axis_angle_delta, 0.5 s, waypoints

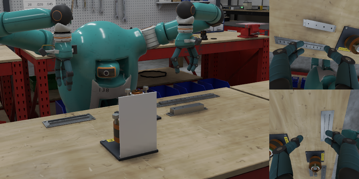R 436 -302 1026, 1 -1 -100, -100 0 -1, 61, tips 0 -40 146, 12 38 147, -12 38 147. L 438 194 1026, 0 -1 -100, 13 -99 1, 55, tips 0 36 145, 12 -35 146, -12 -36 146. Base. Camera 1627 -632 1320, -86 43 -26, 45 89 -2

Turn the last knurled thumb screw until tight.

right position: 0.0 0.0 0.0; rotation: 0.66 -0.73 0.16 0.2; gripper: 6.1; thumb: 0.0 -0.1 0.0; index: 0.0 0.0 0.0; middle: 0.0 0.1 0.0
left position: -0.2 4.6 0.2; rotation: 0.92 0.39 -0.08 0.3; gripper: 5.5; thumb: 0.0 0.1 0.0; index: 0.0 0.0 0.0; middle: 0.0 0.0 0.0
base: 0.0 0.0 0.0
